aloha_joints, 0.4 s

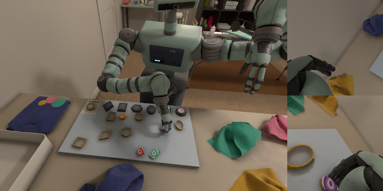R joints 79 22 -53 105 71 -109 89, 514 81 28, 0 1 -100, 88 48 1, 21, tips 13 21 104, 17 55 105, 3 55 105. L joints 98 95 -34 117 133 -118 90, 479 292 306, 0 0 -100, -100 0 0, 81, tips 13 10 103, 18 -89 104, 3 -90 105. Torso joints 117. Base. Camera 925 90 560, -73 -20 -66, -28 96 2
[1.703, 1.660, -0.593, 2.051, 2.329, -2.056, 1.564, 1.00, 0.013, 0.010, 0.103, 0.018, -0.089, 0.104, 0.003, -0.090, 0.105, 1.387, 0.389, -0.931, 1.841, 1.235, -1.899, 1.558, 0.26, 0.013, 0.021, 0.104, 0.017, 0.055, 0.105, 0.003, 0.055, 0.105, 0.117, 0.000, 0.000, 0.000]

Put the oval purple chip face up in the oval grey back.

[1.704, 1.660, -0.593, 2.052, 2.331, -2.057, 1.566, 1.00, 0.013, 0.010, 0.103, 0.018, -0.089, 0.104, 0.003, -0.090, 0.105, 1.426, 0.411, -0.901, 1.868, 1.324, -1.935, 1.543, 0.07, 0.013, 0.027, 0.103, 0.017, 0.052, 0.104, 0.003, 0.053, 0.104, 0.117, 0.000, 0.000, 0.000]
